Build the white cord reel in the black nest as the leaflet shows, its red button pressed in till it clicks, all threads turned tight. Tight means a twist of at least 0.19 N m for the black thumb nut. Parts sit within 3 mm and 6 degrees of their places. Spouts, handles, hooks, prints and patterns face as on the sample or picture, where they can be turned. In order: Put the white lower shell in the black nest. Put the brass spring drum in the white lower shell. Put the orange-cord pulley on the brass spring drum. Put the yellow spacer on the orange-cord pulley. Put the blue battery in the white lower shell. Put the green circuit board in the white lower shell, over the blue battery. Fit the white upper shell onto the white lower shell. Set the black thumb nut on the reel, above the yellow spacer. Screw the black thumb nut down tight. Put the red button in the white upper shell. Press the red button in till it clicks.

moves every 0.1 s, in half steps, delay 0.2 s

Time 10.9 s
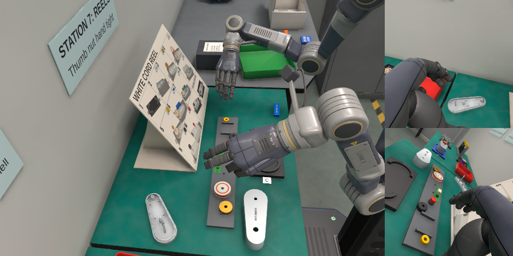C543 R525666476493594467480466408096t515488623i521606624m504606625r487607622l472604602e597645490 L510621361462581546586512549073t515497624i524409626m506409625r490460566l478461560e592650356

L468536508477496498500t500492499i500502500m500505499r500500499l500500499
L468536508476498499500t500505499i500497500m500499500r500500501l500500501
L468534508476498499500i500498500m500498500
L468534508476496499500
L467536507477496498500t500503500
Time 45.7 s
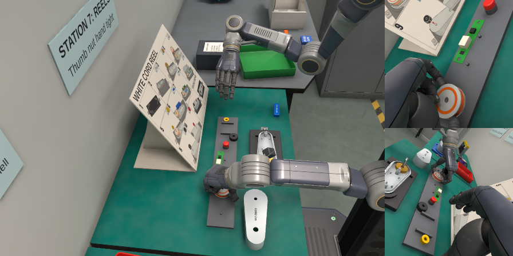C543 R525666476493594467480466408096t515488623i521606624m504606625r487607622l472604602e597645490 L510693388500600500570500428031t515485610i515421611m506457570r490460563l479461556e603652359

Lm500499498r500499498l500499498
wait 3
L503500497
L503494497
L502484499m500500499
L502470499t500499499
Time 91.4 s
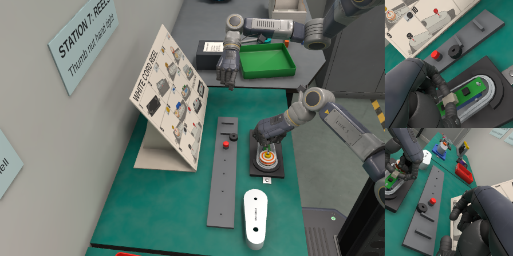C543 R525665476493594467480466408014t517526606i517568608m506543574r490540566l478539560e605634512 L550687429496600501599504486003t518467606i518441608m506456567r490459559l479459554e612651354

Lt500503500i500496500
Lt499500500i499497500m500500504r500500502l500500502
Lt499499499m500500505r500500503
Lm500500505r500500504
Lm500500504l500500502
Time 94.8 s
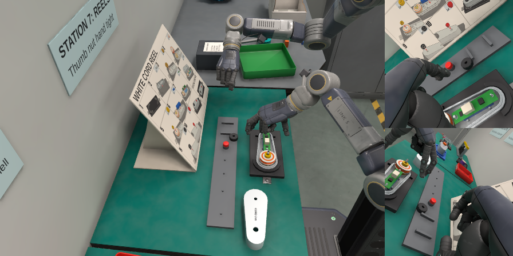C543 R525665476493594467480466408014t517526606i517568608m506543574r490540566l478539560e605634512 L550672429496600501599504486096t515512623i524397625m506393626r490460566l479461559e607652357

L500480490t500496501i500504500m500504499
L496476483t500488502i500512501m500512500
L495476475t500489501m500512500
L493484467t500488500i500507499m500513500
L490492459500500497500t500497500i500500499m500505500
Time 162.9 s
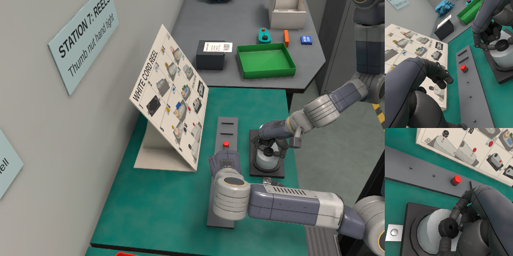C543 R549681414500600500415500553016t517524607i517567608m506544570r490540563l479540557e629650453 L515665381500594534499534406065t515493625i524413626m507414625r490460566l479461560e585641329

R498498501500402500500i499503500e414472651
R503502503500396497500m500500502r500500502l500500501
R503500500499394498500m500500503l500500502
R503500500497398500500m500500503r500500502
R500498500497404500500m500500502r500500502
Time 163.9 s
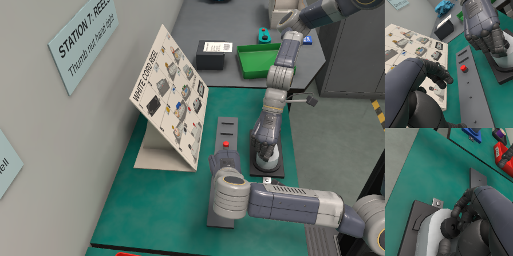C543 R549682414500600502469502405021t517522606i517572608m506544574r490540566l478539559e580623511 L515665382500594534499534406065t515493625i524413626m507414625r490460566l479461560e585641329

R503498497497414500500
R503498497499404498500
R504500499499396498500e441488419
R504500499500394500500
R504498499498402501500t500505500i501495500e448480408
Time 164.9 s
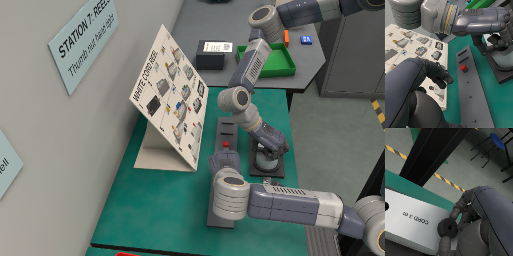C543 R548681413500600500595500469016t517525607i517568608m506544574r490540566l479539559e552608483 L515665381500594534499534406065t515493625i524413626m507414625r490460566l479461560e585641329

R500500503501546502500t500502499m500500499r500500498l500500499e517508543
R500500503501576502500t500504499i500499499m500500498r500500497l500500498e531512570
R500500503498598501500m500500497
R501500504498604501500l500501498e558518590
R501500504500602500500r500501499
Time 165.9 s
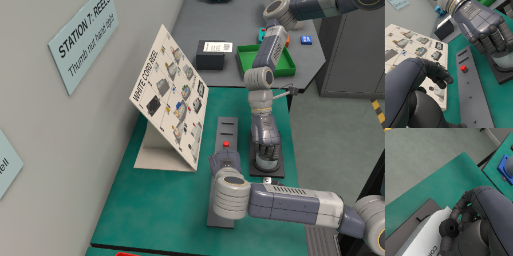C543 R548682413500600501506501400015t516525606i517566608m506544570r490541563l479540556e571615510 L515665382500594534499534406065t515493625i524413626m507414625r490460566l479461560e585641329

R501500504500588500500
R497502505501594502500
R496502508504600502500
R496502511503604500500
R494504515503608500500
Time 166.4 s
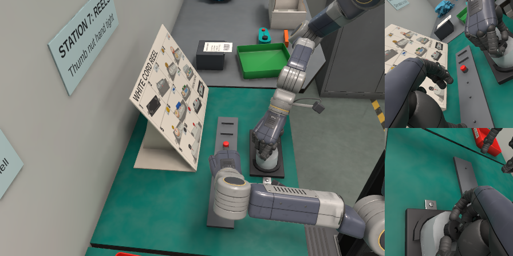C543 R549681413501600499431500428015t517525606i518566607m506544570r490541563l479540556e596637505 L515665381500594534499534406065t515493625i524413626m507414625r490460566l479461560e585641329

R495506519503608500500
R498506523504604499500t500500501i499498500
R500508526506596498500
R504510527506584498500t501501501i499501502
R504510527504568499500t501501500
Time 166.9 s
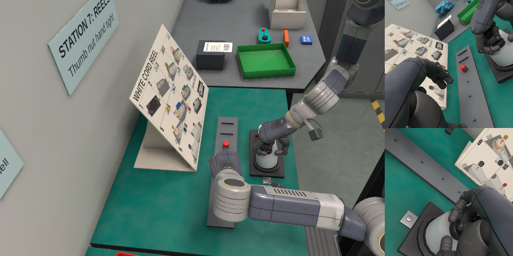C543 R549680411500600497400500506012t517526605i519563606m506544570r490541563l479540556e620651470 L515665381500594534500534406065t515493625i524413626m507414625r490460566l479461560e585641329

R504510527504544499500t501502500i499504503
R506512526504520499500i498504504
R506512526t501501501i498505504
Rt501501501i498505504
Rt501502501i498505504
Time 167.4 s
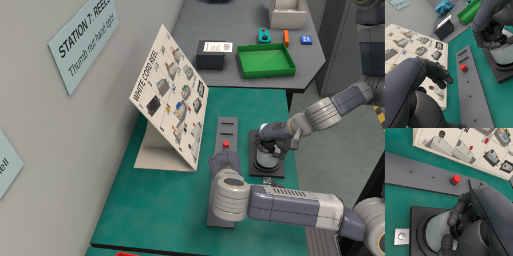C543 R548680411499600499420500560005t516529605i520555603m506544570r490541563l479540556e631647444 L515665381500594534499534406065t515493625i524413626m507414625r490460566l479461560e585641329

R506510526502498499500
R506510526502486499500
R505512525503470497500t501501501i499505504e481520565
R505512525503454497500
R505512525503450497500
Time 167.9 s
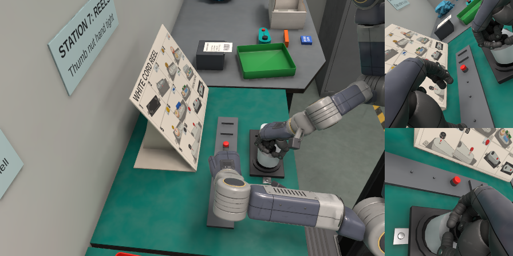C543 R548680411499600499417500556001t517531605i520552603m506544570r490541563l479540556e631648447 L515665381500594534499534406065t515493625i524413626m507414625r490460566l479461560e585641329

R503510523503460497500
R502510524504476499500t499501501i499504504
hold
hold
R499510524502500499500
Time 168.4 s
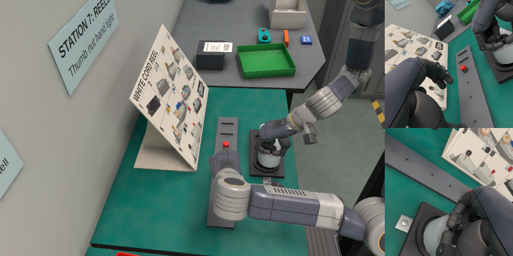C543 R549680411499600499403500525000t519533605i520552604m506544570r490541563l479540556e623652465 L515665381500594534499534406065t515493625i524413626m507414625r490460566l479461560e585641329

hold
hold
hold
Rt498499501i498505504
R502512524t498494503i498511504m500500502r500499501l500499501
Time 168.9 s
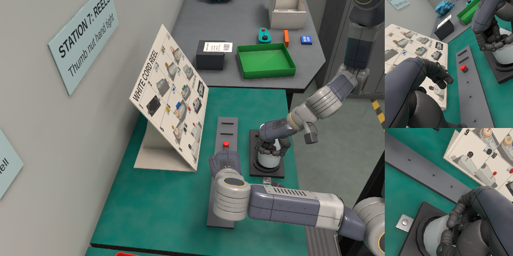C543 R549680411499600499403499523000t519534605i520552604m506544570r490541563l479540556e623652466 L515665381500594534499534406065t515493625i524413626m507414625r490460566l479461560e585641329

Rt498491502i497517504m500499503r500500502l500500502
R500512526503496497500t498489502i497519504m500499503l500500502
R499510521503480497500t496489502i497517503m500500502r500500502l500500502
R500510513503460500500t494491501
R499510511503434500500m500501501e421476621
R499510514503412500500t491495501i500499500e415458636
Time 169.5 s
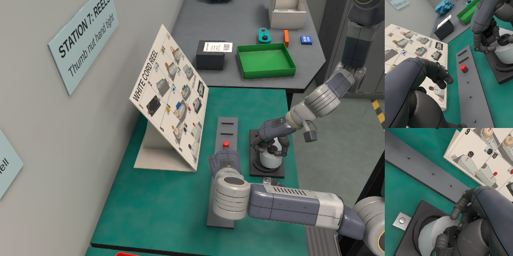C543 R549680413500600499402500518018t524524606i517571607m506543573r490541565l478540559e620652470 L515665382500594534499534406065t515493625i524413626m507414625r490460566l479461560e585641329

R500510516503400500500t489497501
R498510520503398500500t487497501
R496512524504400502500t485495501i500499500
R493510523501402502500t483494501
R498508510500408500500t494498500i500498500
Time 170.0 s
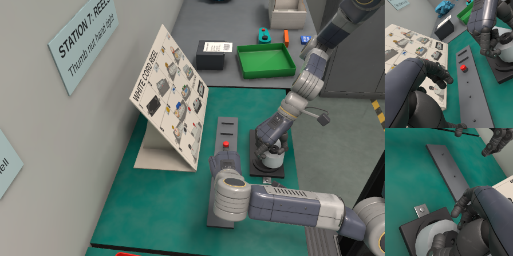C543 R549680411501600499417500444019t526524606i516573608m506544574r491540566l478539559e599641500 L515665381500594534499534406065t515493625i524413626m507414625r490460566l479461560e585641329

R498506501500418500500t502501499m500500498r500500499l501500499
R502506499500422500500m500500497r500500498l501500498e406404499
R502504499500422500500t504502500m500500497r499500497
R503504497500422500500l500500498
R503504497500432500500m500500499
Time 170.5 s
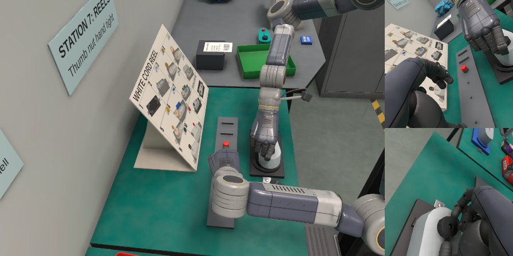C543 R548681414500600500476500403023t514519606i517571606m506544573r491540565l479539559e572613512 L515665382500594534499534406065t515493625i524413626m507414625r490460566l479461560e585641329

R504504499500444500500t500501500m500500502r500500502l500500502
R503504500500464500500t500501500i499502502m500500503l500499502
R503504500501484502500i499503502m500500503l500500502
Rr500500502
Ri499503503
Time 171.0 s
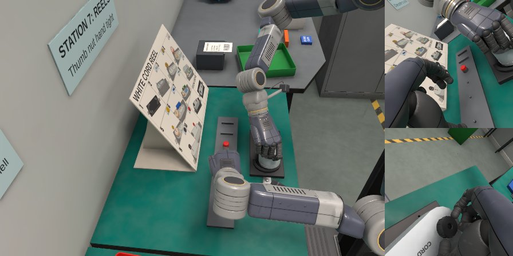C543 R548681413501600499535499406020t516521606i517570606m506544573r490540564l479539558e563610506 L515665382500594534499534406065t515493625i524413626m507414625r490460566l479461560e585641329

Ri499503503r500500501
Rt500502500i499502503
Rt501505500i500497502
Ri500496501
Rt500499500
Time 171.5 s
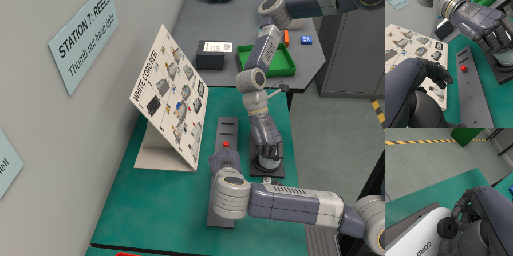C543 R548681413500600499537499407020t517522606i517571606m506544574r490540566l478539559e563610505 L515665382500594534499534406065t515493625i524413626m507414625r490460566l479461560e585641329

Ri500496501
Ri500496501
hold
R500504503i500497502
Rt500502499i500500501
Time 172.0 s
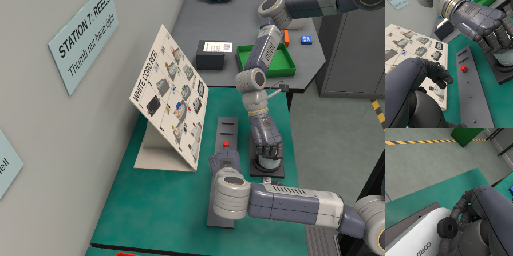C543 R548681413500600499537499407017t517522607i518565606m506544574r490540566l478539559e563610505 L515665382500594534499534406065t515493625i524413626m507414625r490460566l479461560e585641329

Rt501509497i501495498m500500498r500500498l501500499
Rt501515495i502489495m500500497r500500497l501500497
Rt502516495i503487494m500500497r500500497
Rm500500497r500500497l501500497
Rt501515494i502485493m500500497r500500497
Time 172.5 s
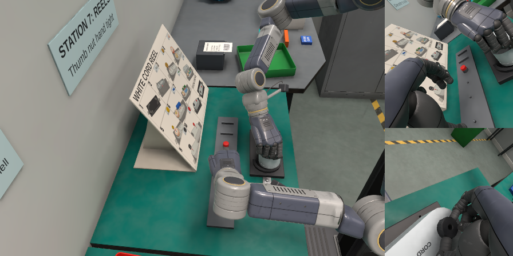C543 R548681413500600499537499407014t517525606i518565606m506544572r490540564l479539557e563610505 L515665382500594534499534406065t515493625i524413626m507414625r490460566l479461560e585641329

Rt501515494m500500497r500500497l500500498
Rm500500497r500500497l500500498
hold
Rm500500497r500501497l500501498
R500506500501506502500
R500506500501516502500m500500497l500501498
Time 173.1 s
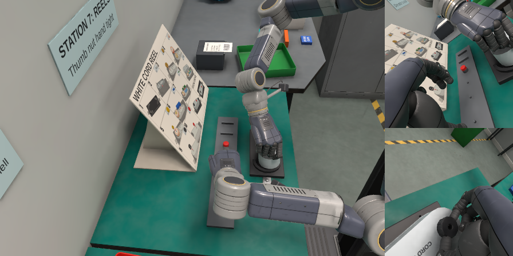C543 R548681413500600499537499407013t517526607i518565607m506544567r490540560l479540554e563610505 L515665382500594534499534406065t515493625i524413626m507414625r490460566l479461560e585641329

R501506502501526502500
R501506502501536502500m500501498r500501499l500501499
R500506500501540502500e508492516
R500506500500538500500
R500506500500532500500r499502499
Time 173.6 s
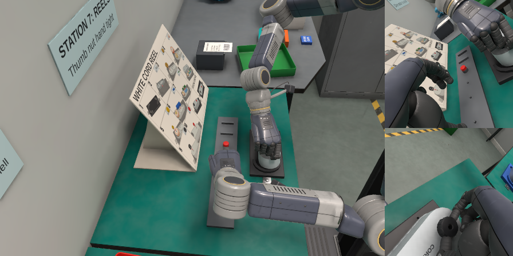C543 R548681413500600500518499402013t517526607i518565607m506544563r490541557l478541551e566610509 L515665382500594534499534406065t515493625i524413626m507414625r490460566l479461560e585641329

R502506499501522502500
R502506499501512502500e497496500
hold
hold
R500506497501510502500
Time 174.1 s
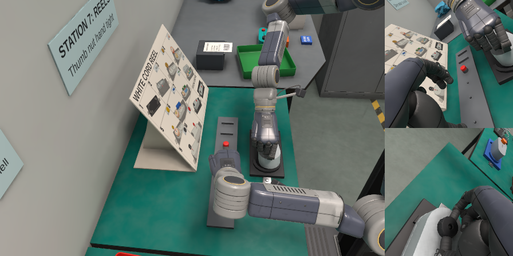C543 R548681414500600499493499400014t517526607i518565607m506545562r490543556l478542551e568609512 L515665382500594534499534406065t515493625i524413626m507414625r490460566l479461560e585641329

R502506499501522502500
R502506499503532500500
R502506499502540499500
R502506499500544500500
R503506497501542502500
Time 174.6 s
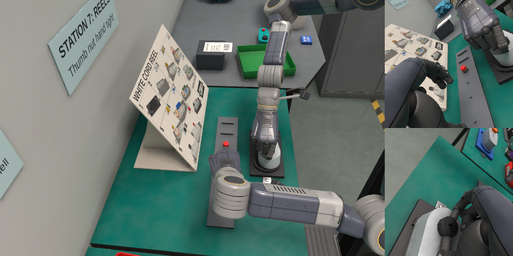C543 R548681414500600500478500402014t516526606i518565607m506545562r490543556l478542551e571611513 L515665382500594534499534406065t515493625i524413626m507414625r490460566l479461560e585641329

R502506496501532502500
R500506497501520502500i503483492
R501506494501510502500
hold
hold
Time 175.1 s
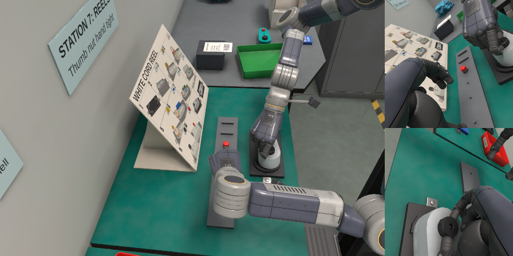C543 R548681414500600500448500415014t516526606i517565607m506545562r490543556l478542551e582624512 L515665382500594534499534406065t515493625i524413626m507414625r490460566l479461560e585641329

R502506496500510500500
R502506496500522500500
R502506496500532500500
R503506497501540502500
R505506496501542502500
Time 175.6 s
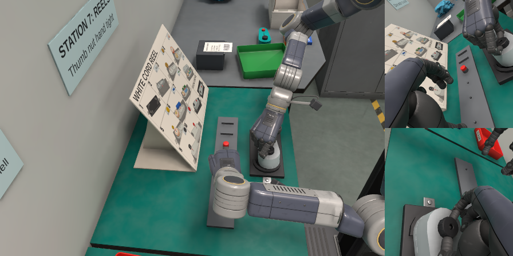C543 R548681414500600499442500419014t515526606i517565608m506545562r490543556l478542551e586628510 L515665382500594534499534406065t515493625i524413626m507414625r490460566l479461560e585641329

R502506496502540499500
R502506496502532499500
R503506495501520502500t505514495i504483490
R505506496501510502500
hold
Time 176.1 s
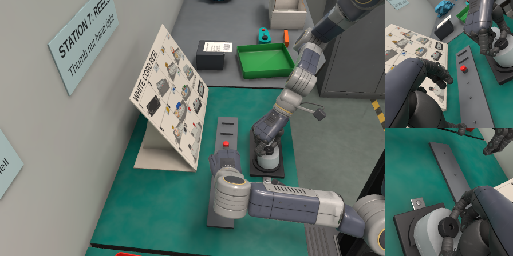C543 R548681414500600499415500447014t514526606i517565608m506545562r490543556l478542551e598639502 L515665382500594534499534406065t515493625i524413626m507414625r490460566l479461560e585641329

hold
hold
R508506494500494500500
R508506494500492500500t506514494
R505504496500490503500
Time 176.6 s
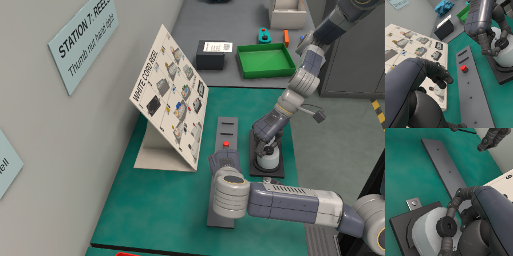C543 R547681415499600500413499452013t515526607i524565608m506545562r490543556l478542551e599641501 L515665382500594534499534406065t515493625i524413626m507414625r490460566l479461560e585641329

R504502499498486507500
R506500501498484507500
R503500503499486506500
R501500504499488506500
R501498504498492504500t504514494i497482488
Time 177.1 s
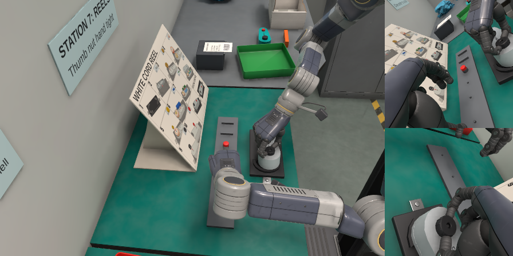C543 R548680414496600498417495444013t517527607i524565609m506545562r490543556l478542551e598638505 L515665382500594534499534406065t515493625i524413626m507414625r490460566l479461560e585641329

hold
hold
R503500500i494482487
hold
hold
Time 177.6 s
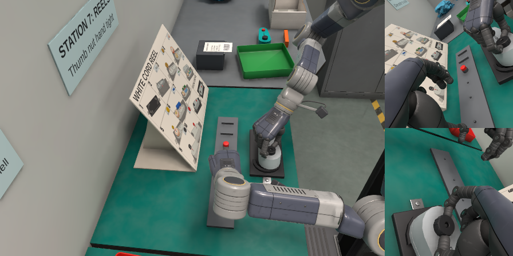C543 R548680415494600497421493439014t520526607i528565609m506545562r490543556l478542551e597636507 L515665382500594534499534406065t515493625i524413626m507414625r490460566l479461560e585641329

Rt505514495i500482489
hold
hold
R501500502
R501500502500502503500
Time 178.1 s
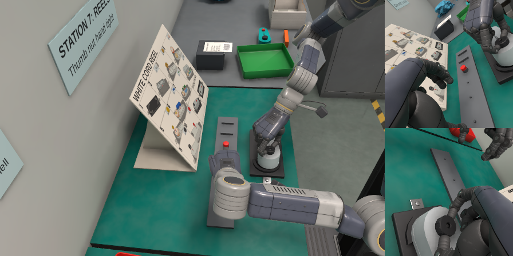C543 R548680415494600497421493439014t520526607i522565608m506545562r490543556l478542551e597635508 L515665382500594534499534406065t515493625i524413626m507414625r490460566l479461560e585641329

R501500504500504503500
R501500504
R501500504498502501500
R500500503498502501500t503512495i499484489
Rt502510496i498486491
Rt502512495i499484490
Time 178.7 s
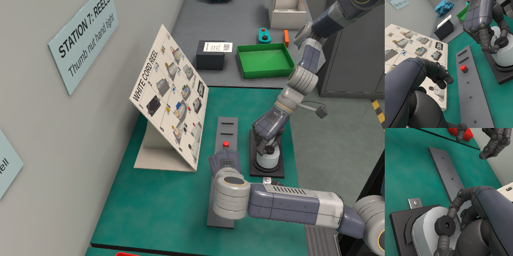C543 R547680416493600497420492440014t520526607i522565608m506545562r490543556l478542551e598636508 L515665382500594534499534406065t515493625i524413626m507414625r490460566l479461560e585641329

Rt502514495
Ri503484491
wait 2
R504500502500502500500t501514494
R507500502
R506500501500502497500
R503502500502502496500
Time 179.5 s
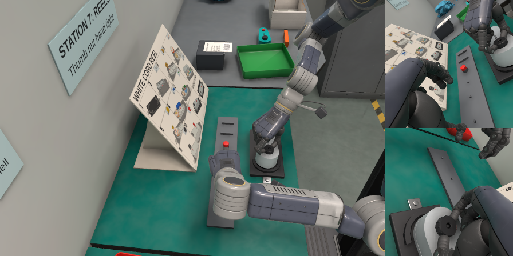C543 R547680416493600497420492441014t520526607i517565607m506545562r490543556l478542551e598636508 L515665382500594534499534406065t515493625i524413626m507414625r490460566l479461560e585641329

R501504502503502495500
R500506500503502495500
R498506501503500495500
R501504502
R501502502502500499500
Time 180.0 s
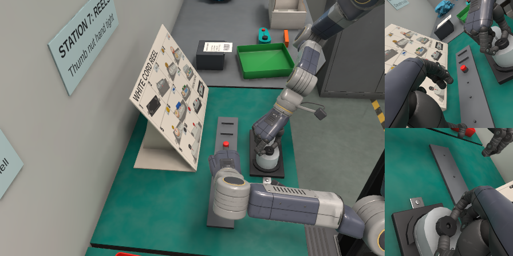C543 R547681415497600499419496442014t519526607i518565607m506545562r490543556l478542551e597637506 L515665382500594534499534406065t515493625i524413626m507414625r490460566l479461560e585641329

hold
R503500503
hold
Rt501514495
Rt500507498i501491496
Rt501500500i500499500
Rt500498500i500501500
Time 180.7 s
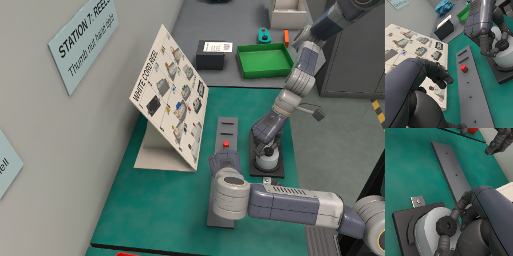C543 R547682415499600500419499441014t519526607i518565607m506545562r490543556l478542551e596637505 L515665382500594534499534406065t515493625i524413626m507414625r490460566l479461560e585641329

Rt500497500i500503499
Rt500495501i500503499
Rt499496500i499505500m500499503r500499502l500499501
Rt498498499m500499507r501497503l501497503
Rt497499499m500499508r500498506l500499504
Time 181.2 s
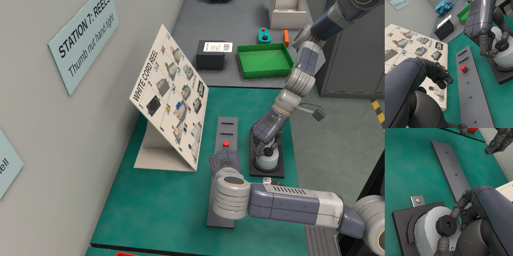C543 R547682415498600500419499442019t519523607i517569607m506545563r490543556l478542551e596637505 L515665382500594534499534406065t515493625i524413626m507414625r490460566l479461560e585641329

R503500500500498500500t498500499m500500506r500499504l501499503
R502498499500492500500m500500505
R502498499500482500500r500500502l500500503
R503498497500472500500r500500502l500500503
R503500497500468500500m500500501r500500502
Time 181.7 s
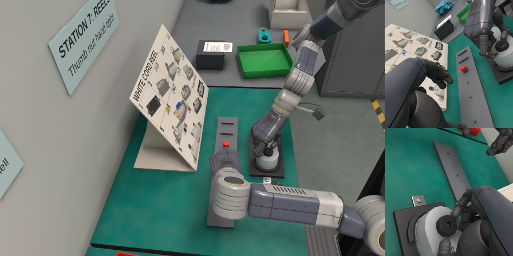C543 R547682415499600500422499438021t517521606i517572608m506543573r490540562l479539555e595636505 L515665382500594534499534406065t515493625i524413626m507414625r490460566l479461560e585641329

R502500499500466500500r500500502l501500502
R503498497499466498500r500500502
R503498497499466498500r500500502e448448519
R503498497500466500500
R503498497500466500500
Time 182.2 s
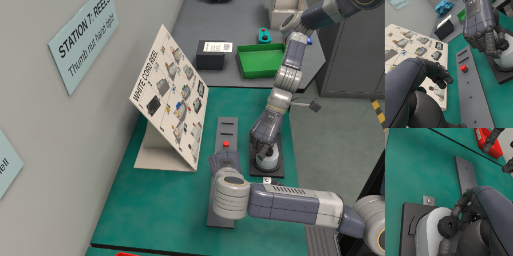C543 R547682414499600500444500417021t517521606i517572608m506543574r490540565l479539559e585627511 L515665382500594534499534406065t515493625i524413626m507414625r490460566l479461560e585641329

R504500499500468500500
R506498498499468498500
R503498497499470498500
R502498499500478500500
R502498499500488500500e477474493
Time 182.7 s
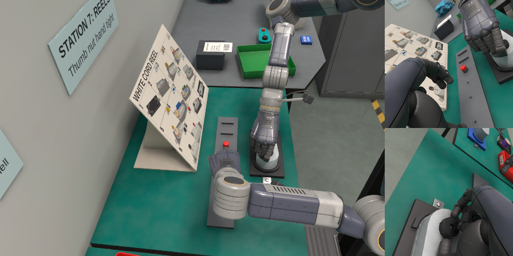C543 R548682414500600500470500405021t517521606i517572608m506543574r490540566l479539559e572613513 L515665382500594534499534406065t515493625i524413626m507414625r490460566l479461560e585641329

hold
R503500500
R506500501500500500500
hold
R503500500t501505500i501495500
